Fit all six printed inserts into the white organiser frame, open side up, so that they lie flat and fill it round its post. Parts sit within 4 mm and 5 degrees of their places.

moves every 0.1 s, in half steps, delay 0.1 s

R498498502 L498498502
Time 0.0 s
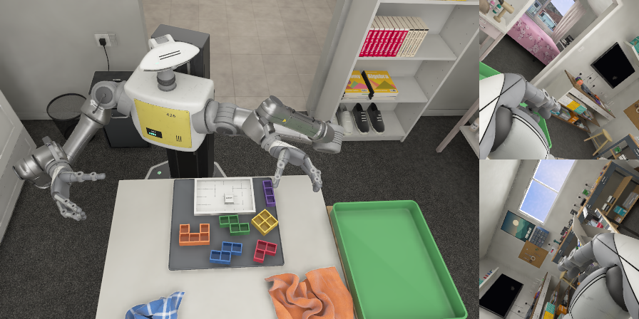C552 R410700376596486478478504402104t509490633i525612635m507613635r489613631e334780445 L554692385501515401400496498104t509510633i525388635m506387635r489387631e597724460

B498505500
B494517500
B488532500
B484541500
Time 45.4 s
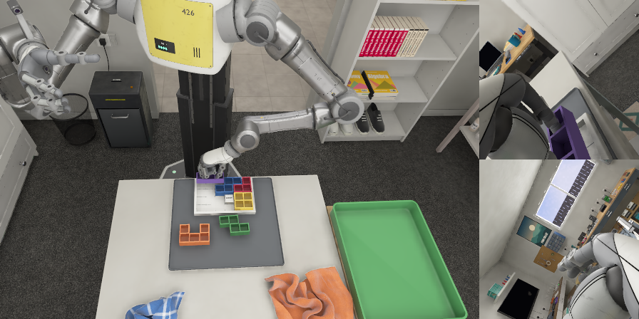C552 R431600379596486478478504403104t509490633i525612635m507613635r489613631e356680447 L489752429494598481599508511019t515473634i517425635m507451568r489453560e599682460

L500520502t499484496
L500522502t499484496
L500524502t499484496
L500524502t499484496
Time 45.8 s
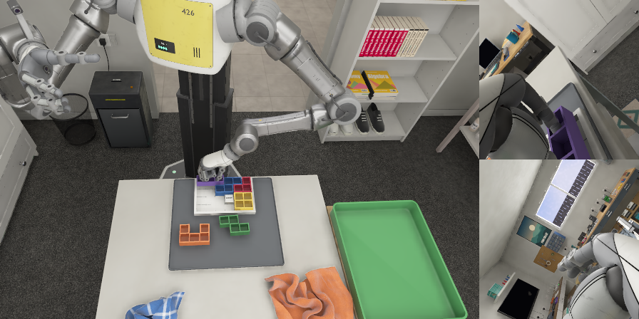C552 R431600379596486478478504402104t509490633i525612635m507613635r489613631e356680447 L490757429495598481599507511019t515473634i517425635m507451568r489453560e598685461

L500520502t499488497i501511497
L500512502t500496499i501504499
L498504502t500501500i500499500
hold
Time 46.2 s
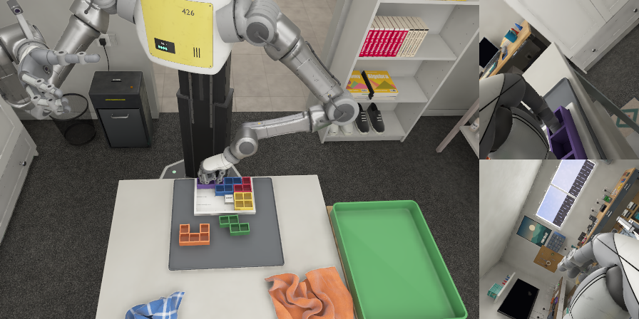C552 R431600379596486478478504402104t509490633i525612635m507613635r489613631e356680447 L490760429495598481599507511020t515474634i517424635m507451568r489453560e597686462

L500500502i500499500
Lt500501500
Lt499503500i500497500
Lt499504500i500496500
Li500497500m500501502r500501502
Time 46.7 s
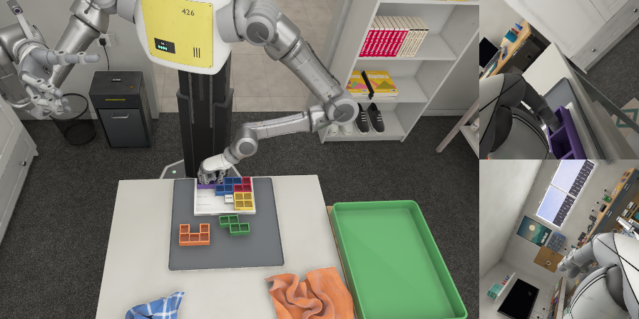C552 R431600379596486478478504402104t509490633i525612635m507613635r489613631e356680447 L490760429495598481599507511024t514477634i516421635m507451568r489453560e597686462

L498490502i500499500m500501506r500502505
L498478502i500501500m500501506r500503507
L497462490500496500500t501495500i500503500m500501510r500502509
L497450468498486500500t501494500i500507500
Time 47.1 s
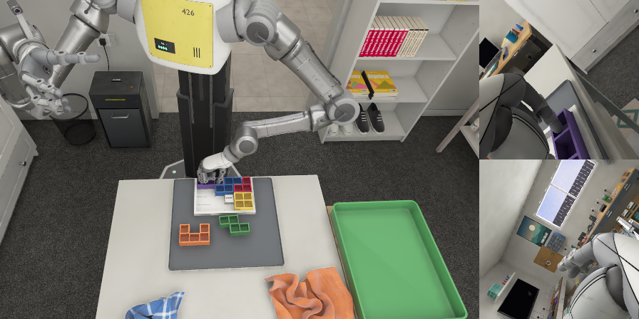C552 R431600379596486478478504402104t509490633i525612635m507613635r489613631e356680447 L489756429495598481599507512025t514478634i517420635m507453576r489457568e597685461

L493454446498476502500i500509500e493504489
L491474429496468504500t501495500i500505500e480522496
L488490419494464503500i500505500
L488498419494462503500t500499500i499501500
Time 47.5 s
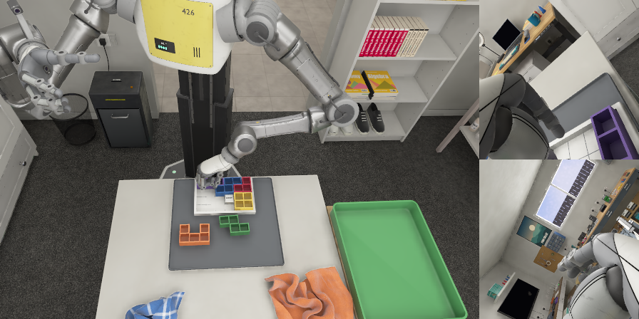C552 R431600379596486478478504403104t509490633i525612635m507613635r489613631e356680447 L488750414497598478594510533014t515471634i517428636m507453580r489457572e594689460

L488498419494462503500t500496499i500506499m500500499r500500499
L490498419494464503500t500499500i500501500m500499500r500500499
L488498417492464501500t500498499i500503499
L488500417492462501500t500493498i501507498m500500499r500500499
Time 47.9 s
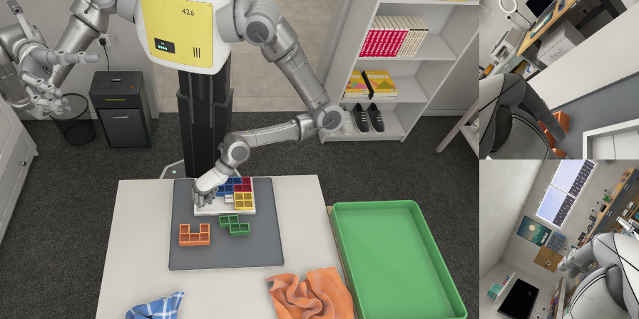C552 R431600379596486478478504402104t509490633i525612635m507613635r489613631e356680447 L486750398501597476584512553011t515469634i517431635m507453580r489457571e587696461

L488504419494462501500t500499500i500499500m500500501r500500501
L488508423494464501500m500500501
L492514438494472499500t499503501e443532488
L495520464496482498500
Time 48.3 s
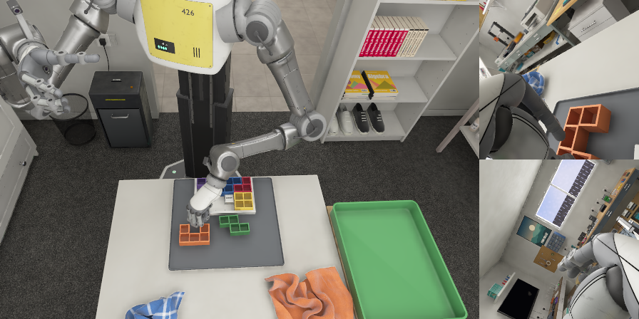C552 R431600379596486478478504403104t509490633i525612635m507613635r489613631e356680447 L484752380508596474565515574009t516467634i517431635m507453581r489457572e571707459

L498516484496492500500
L500508496
hold
hold
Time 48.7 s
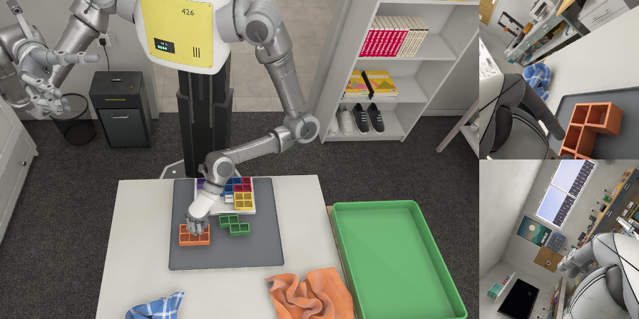C552 R431600379596486478478504402104t509490633i525612635m507613635r489613631e356680447 L484754378508596473563516576010t516468634i517431635m507453581r489457572e568709459

hold
L500516500
L500534500500498500500t500499500
L502534500t501496500i500503500
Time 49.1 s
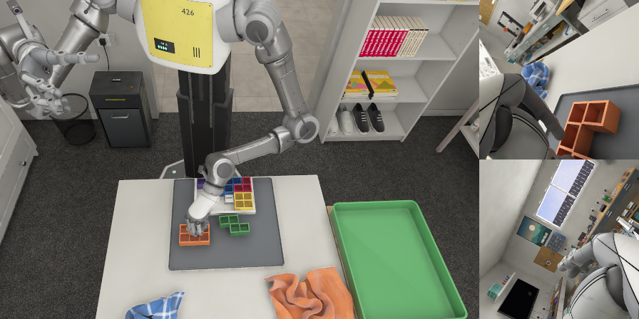C552 R431600379596486478478504402104t509490633i525612635m507613635r489613631e356680447 L484757377509596472563516576010t516468634i517431635m507453581r489457572e568709460

L500524502
L500512504t500496500i500504500
L500504502t500502500i500504500
Li500504500
